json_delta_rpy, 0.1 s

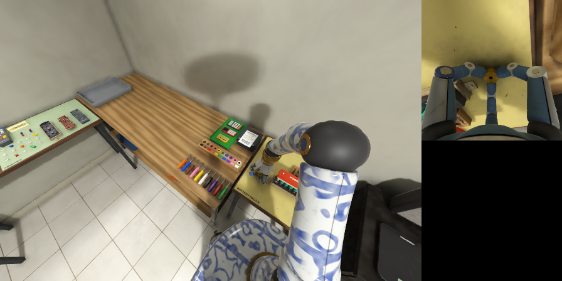R 436 186 786, 1 0 -100, 78 63 1, 20, tips 0 -19 132, 15 8 132, -16 9 132. Base. Camera 2 197 1505, 51 38 -77, 59 -81 0

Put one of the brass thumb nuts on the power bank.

{"arm": {"position": {"x": 0.2, "y": 0.1, "z": 10.0}, "rotation": {"roll": 0.0, "pitch": 0.0, "yaw": 5.0}, "grip": 0.04}}
